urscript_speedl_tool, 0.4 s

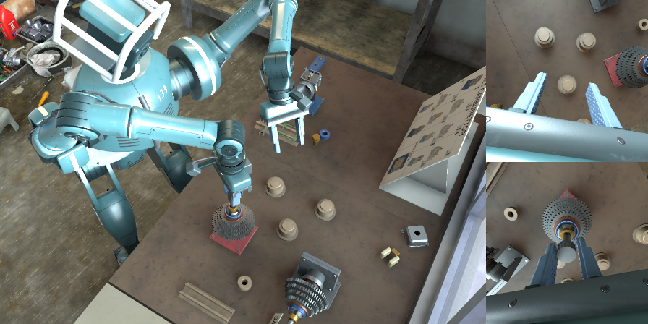R -23 985 658, 1 100 -1, -46 1 89, 28. L 119 965 802, 17 91 -38, -92 1 -39, 57. Base. Camera 1172, 0 79 61, 100 0 0

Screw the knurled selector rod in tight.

speedl(in_tool([-0.002, -0.001, -0.005, -0.01, 0.01, -2.09]), a=5) # right
rq_move(166) # right
speedl(in_tool([0.000, 0.000, 0.000, 0.00, 0.00, 0.00]), a=5) # left
rq_move(122) # left
set_base([0.000, 0.000, 0.000])
